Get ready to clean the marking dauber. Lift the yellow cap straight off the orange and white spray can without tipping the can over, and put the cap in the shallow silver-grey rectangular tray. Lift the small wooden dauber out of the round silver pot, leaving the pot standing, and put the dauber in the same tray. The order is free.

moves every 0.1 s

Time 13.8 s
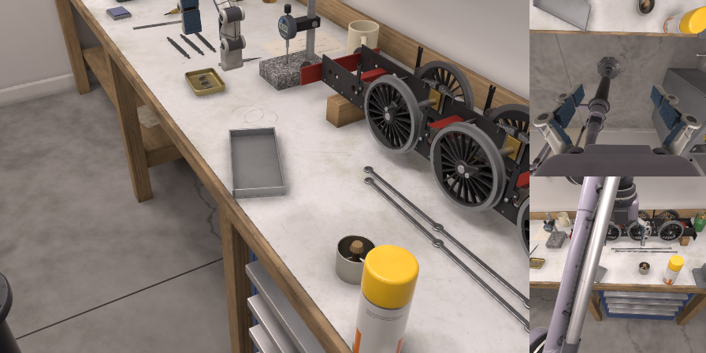C538 R483566403500600500546500411106

R500500500500500500480
R505503496
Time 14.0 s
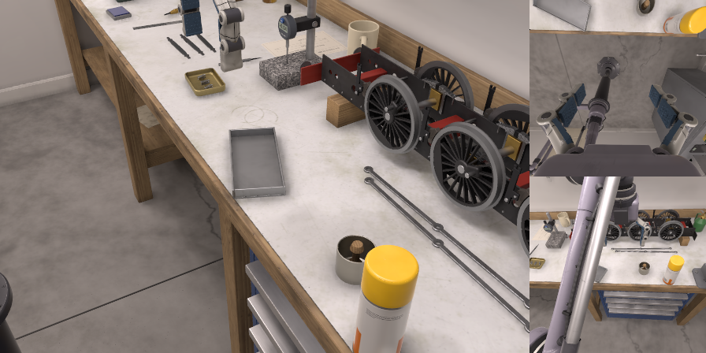C538 R483566403500600500546500411103

R512508491
R522514483
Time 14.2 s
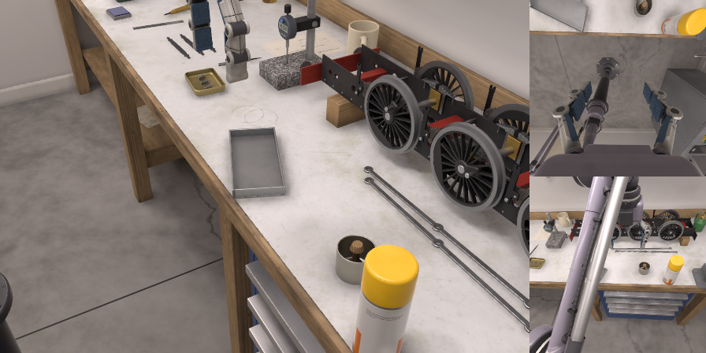C538 R486567402500600500546500411086

R531519476500499500500
R536522472500498499500
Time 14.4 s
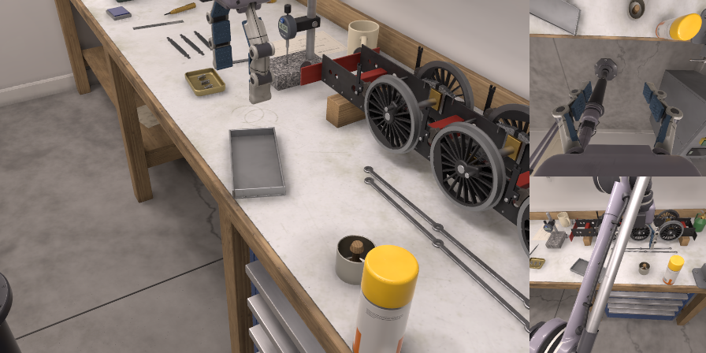C538 R494573395500600500547500412086

R538522470500498499500
R539522469500498498500
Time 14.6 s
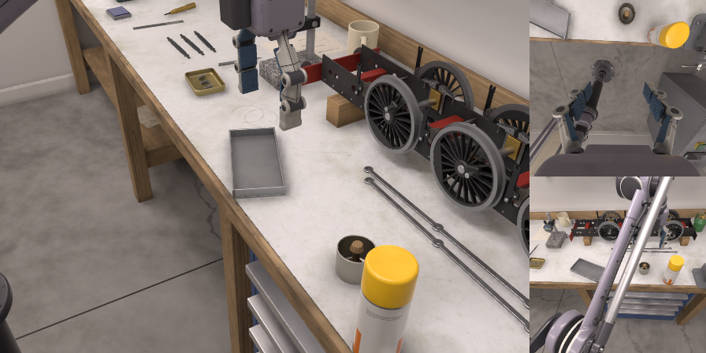C538 R502577388501600500548500412086

R539522469500498497500
R539523470499498496500
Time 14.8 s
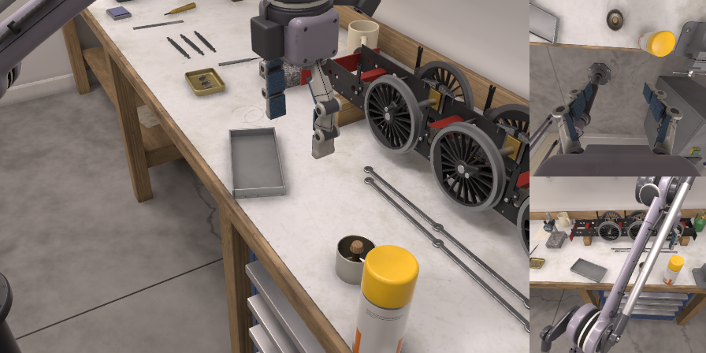C538 R511582381503600500549499413086

R538525471499498495500
R537529473499498494500
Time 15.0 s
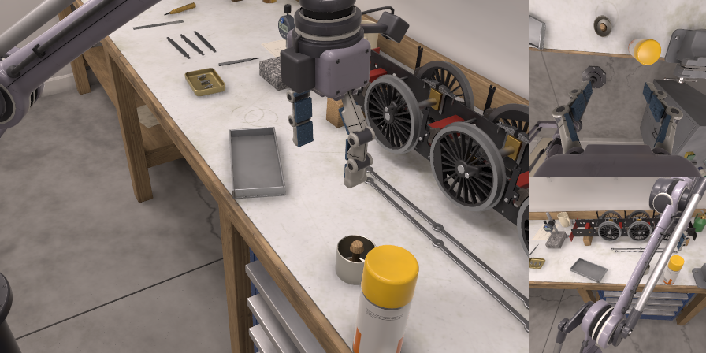C538 R519588375507600500551496414086

R537531475499498494500
R534532477499498495500
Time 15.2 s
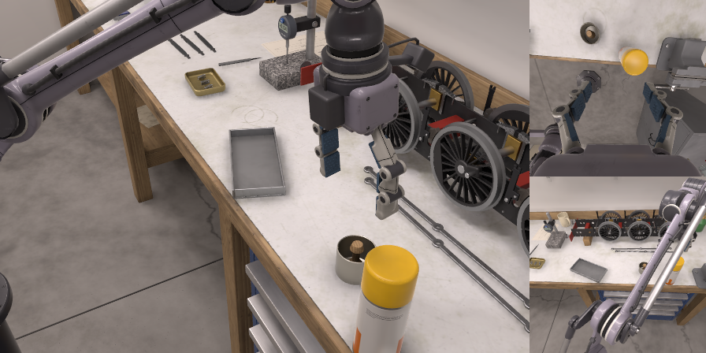C538 R526595370511599499552494415086

R531533478499499495500
R525531483499499497500
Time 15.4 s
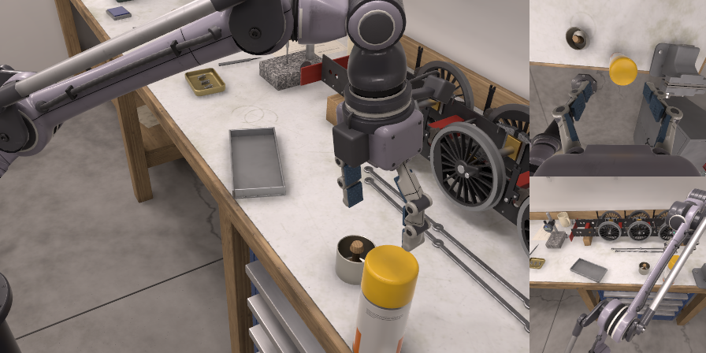C538 R533603365514599499552492415086

R516525490
R508516495499500501500
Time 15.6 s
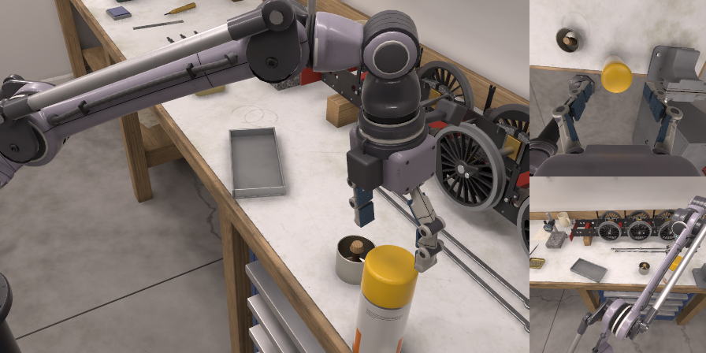C538 R536608363514599498553491415086

R503506498
hold
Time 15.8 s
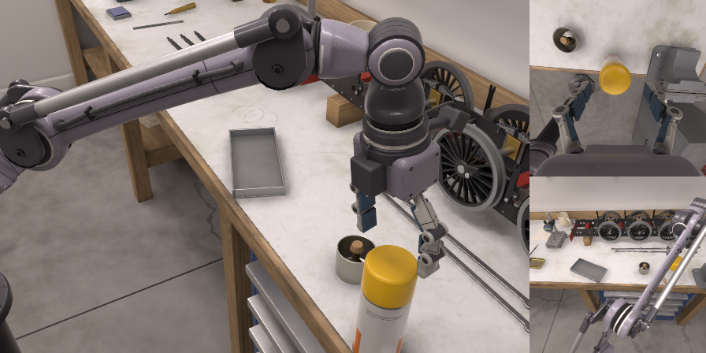C538 R536608363513599498553491415086

hold
R501510502501501502500
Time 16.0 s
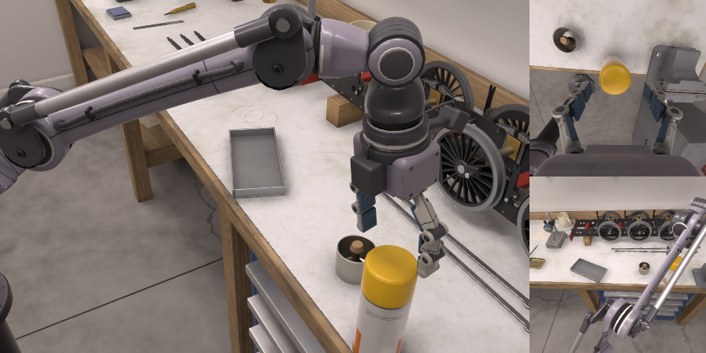C538 R536608363513599498553491415086

R502521502501501504500
R501529501501502506500
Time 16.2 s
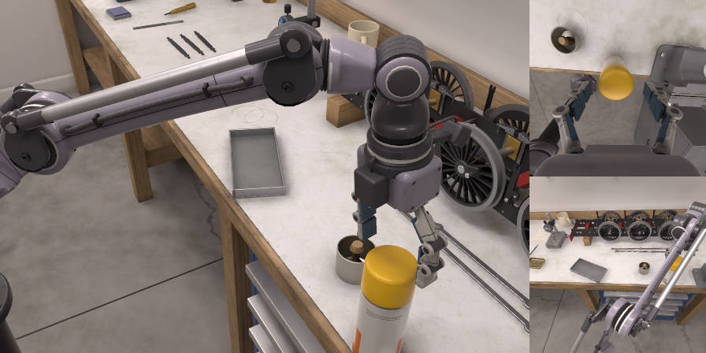C538 R536613363510599499552493415086

R500531501501502507500
R500525501501502506500
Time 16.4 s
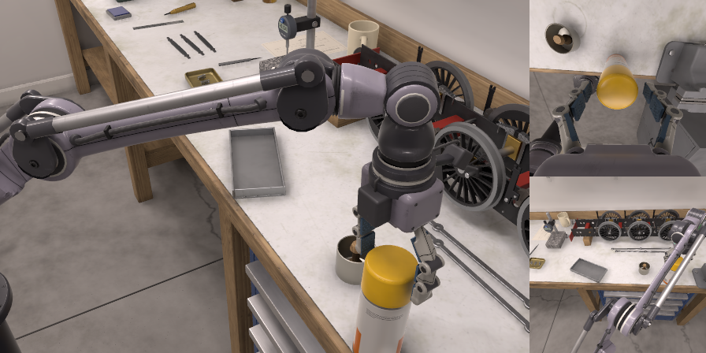C538 R536621364504600500551497414086

R500517500501501505500
R500509500
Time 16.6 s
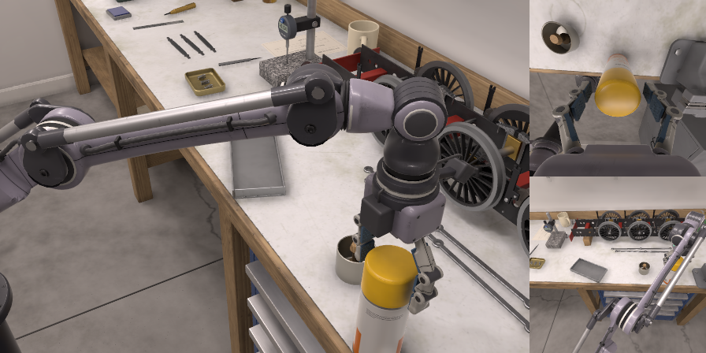C538 R536624364501600500550500413086

R499503500500500501500
hold
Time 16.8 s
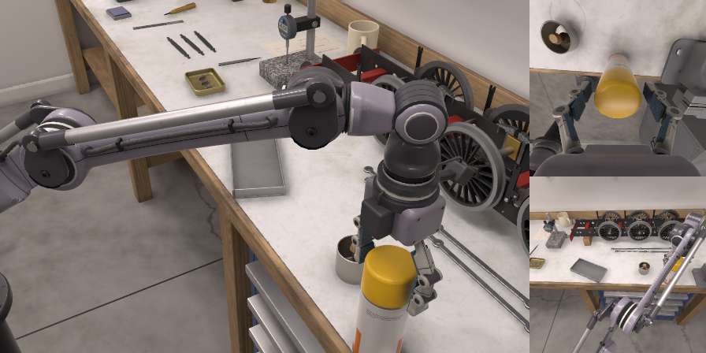C538 R536624364501600500550500413086

hold
R500500500500500500473
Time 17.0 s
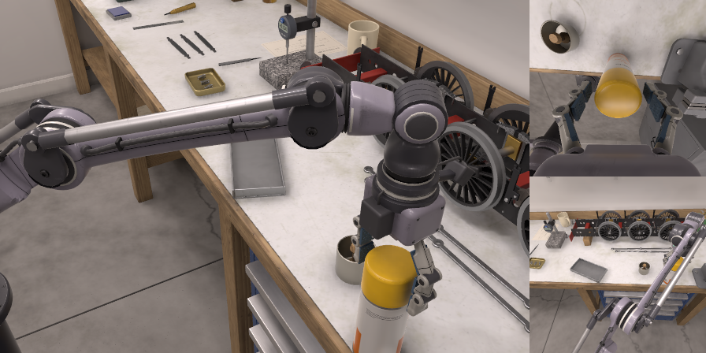C538 R536624364501600500550500413085

hold
hold
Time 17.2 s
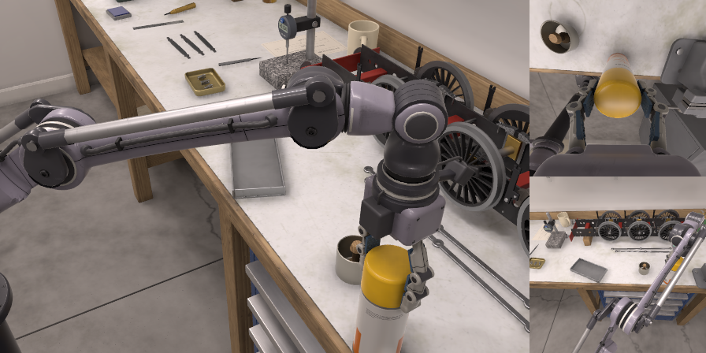C538 R536624364501600500550500413064

R500500500
hold
R500500500500500500493
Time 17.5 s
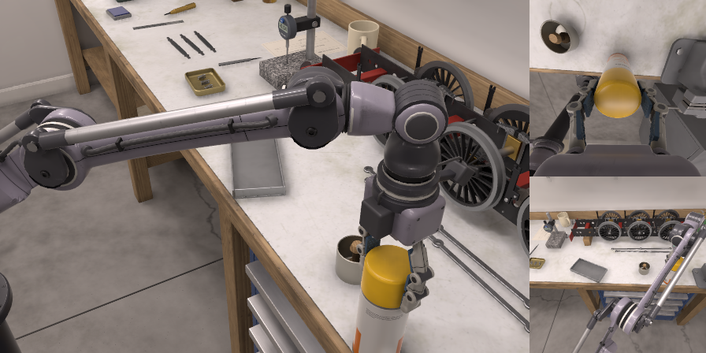C538 R536624364501600500550500413064

R500500500500500500504
hold
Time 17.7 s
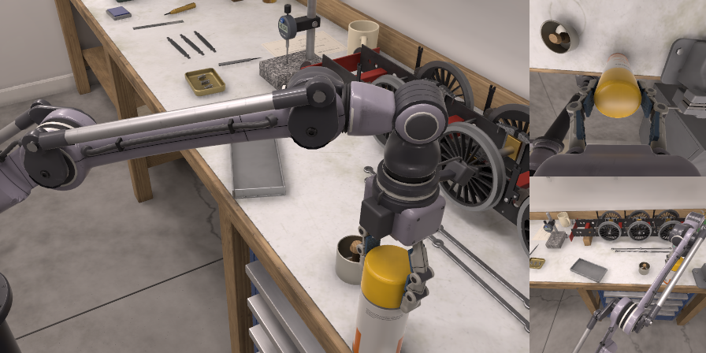C538 R536624364501600500550500413064

hold
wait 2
R500503500
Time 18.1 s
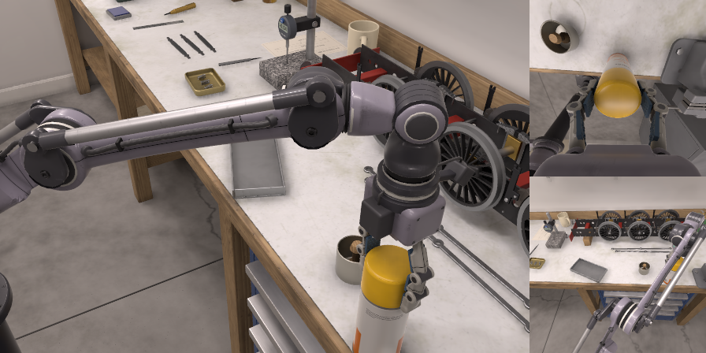C538 R536624364501600500550500413064

R500505500
R501507500
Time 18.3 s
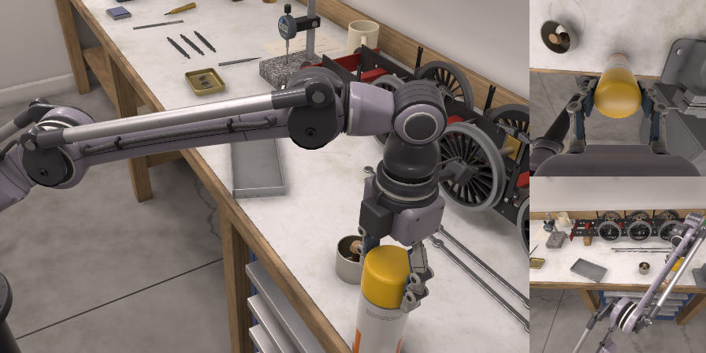C538 R536624364501600500550500413064

R501509500
R501510500
